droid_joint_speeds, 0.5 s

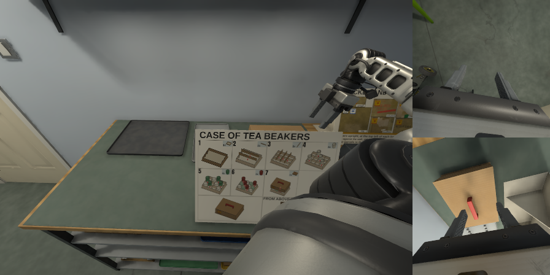R joints 98 108 -89 63 -84 97 -92, 194 -698 211, 14 16 -98, -74 68 0, 66. L joints 90 58 -99 54 -107 90 109, 475 585 164, -15 38 -91, 93 38 0, 66. Torso joints 441. Base. Head -41 39. Camera 105 -56 523, 58 -50 -64, -65 -76 0

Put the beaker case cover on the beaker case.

done
